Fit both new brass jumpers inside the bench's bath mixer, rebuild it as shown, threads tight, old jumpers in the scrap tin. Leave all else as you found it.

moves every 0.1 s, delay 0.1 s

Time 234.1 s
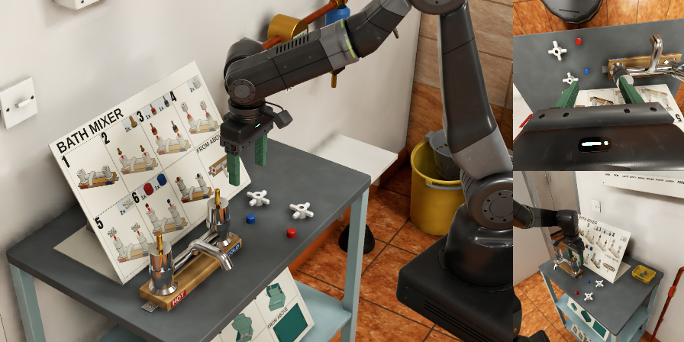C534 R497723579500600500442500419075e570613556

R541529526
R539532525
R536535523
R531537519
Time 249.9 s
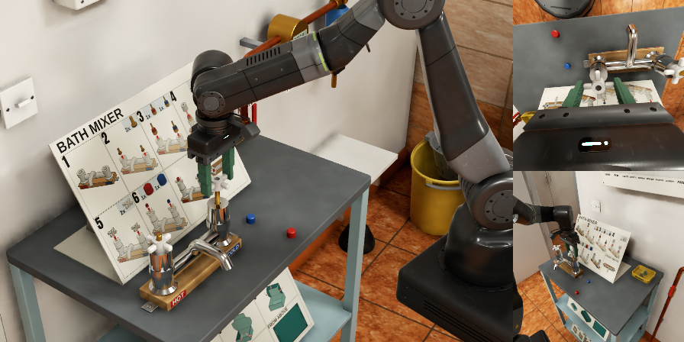C534 R481722569500600500442500419057e560617553

R501505500
hold
hold
hold
R501506500
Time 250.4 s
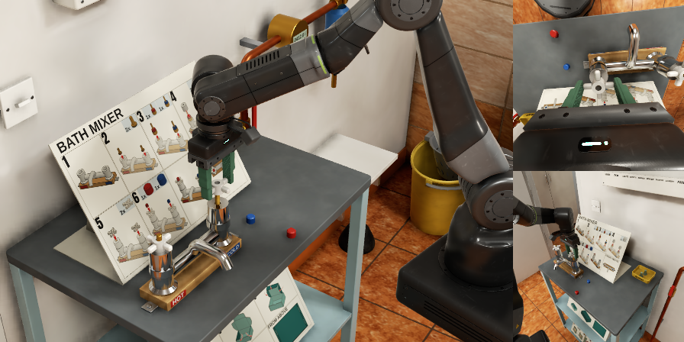C534 R481724569500600500442500419057e559618553

R501513500
R501514500
R502510500
R502506500
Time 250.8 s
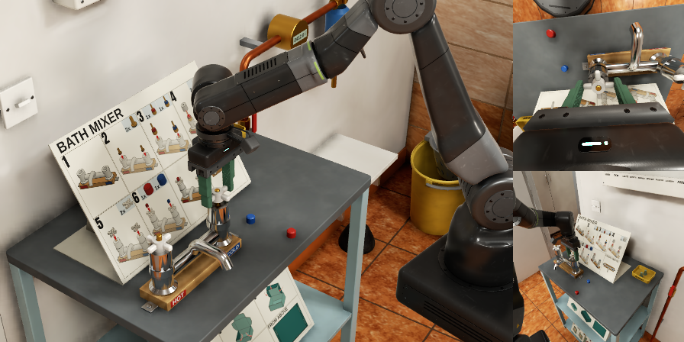C534 R481729568501600500442500419057e556619553

R501504500
hold
hold
R501499500500500500518
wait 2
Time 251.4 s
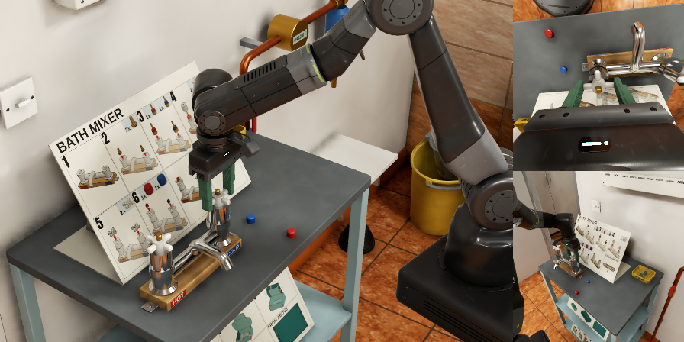C534 R481731568500600500442500419057e555620553

hold
hold
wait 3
R502493501
R502485501
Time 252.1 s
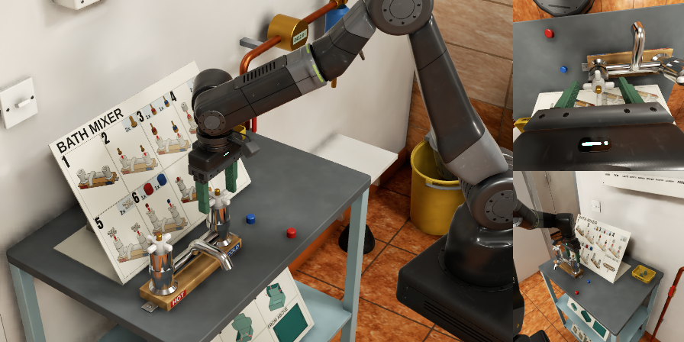C534 R481731568500600500442500419075e555620553

R502475500
R505470501500500500461
R516478504
R529490508
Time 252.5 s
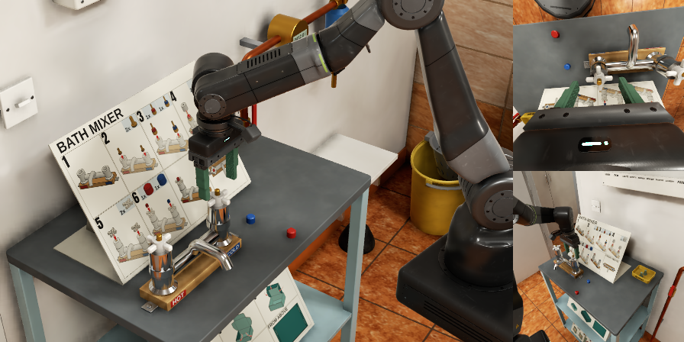C534 R482722569500600500442500419075e560617553

R540505511
R545516512
R545525512
R542531511
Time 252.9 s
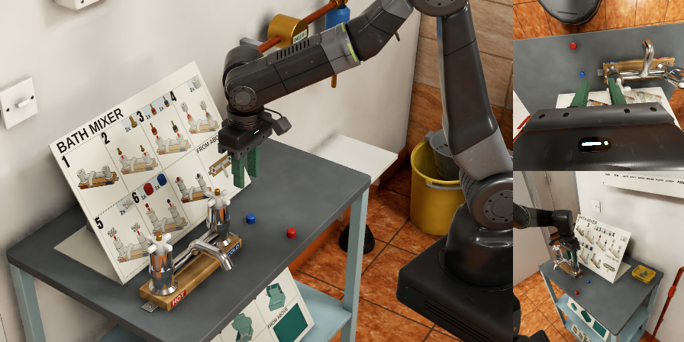C534 R497723573500600500442500419036e571612555

R537537510
R532541509
R524543507
R517541504
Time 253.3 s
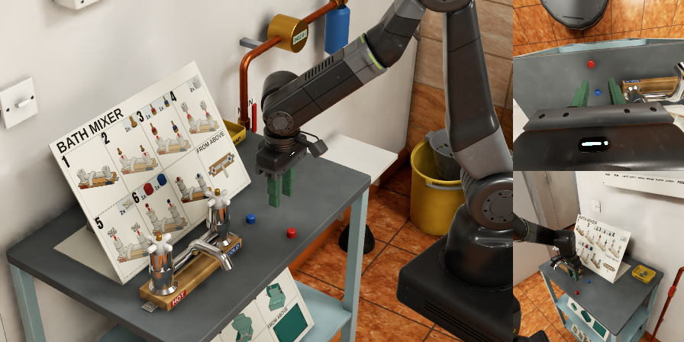C534 R513739577500600500442500419036e572612556

R509531502
R504519501
R502508501
R501502500
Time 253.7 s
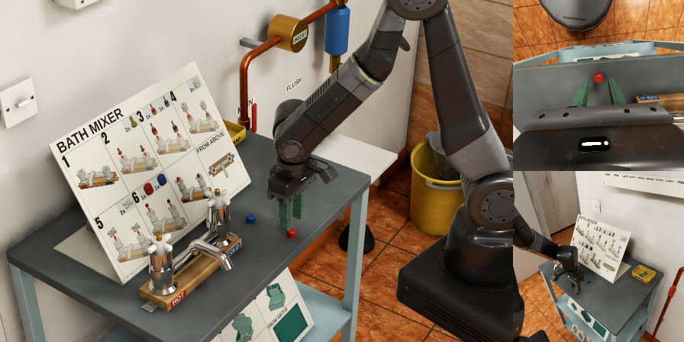C534 R518753578501600500442500419036e562616558

hold
hold
hold
R501506500
R501512500
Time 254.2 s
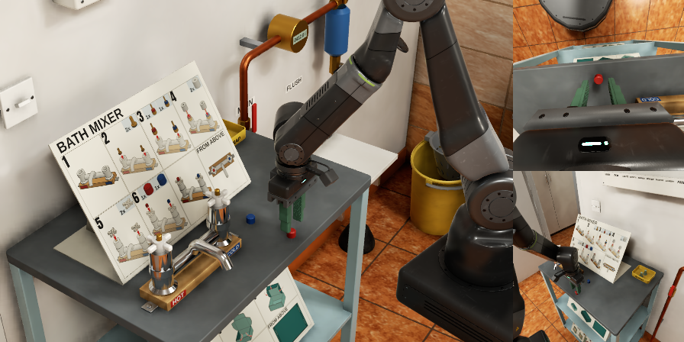C534 R518754578500600500442500419036e562616558

R501514500
R501511500
R501506500
hold
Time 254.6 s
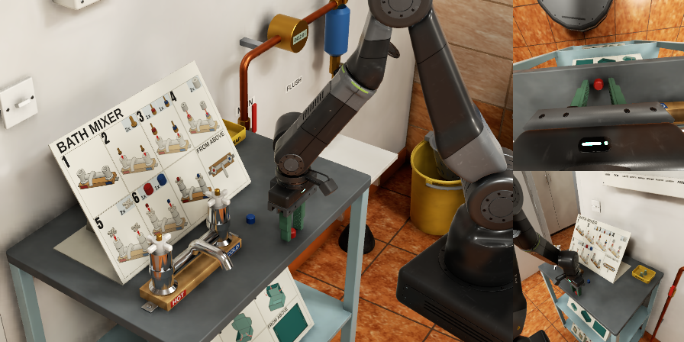C534 R518759578501600500442500419036e557619558

hold
R501500500500500500464
hold
hold
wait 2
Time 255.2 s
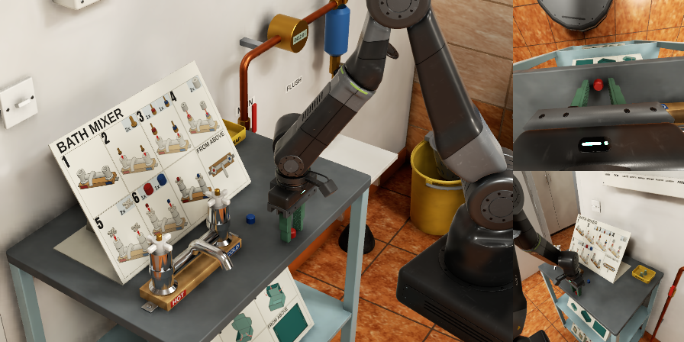C534 R518760578501600500442500419025e556619558

hold
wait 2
R500492500
R499483499
R492473494
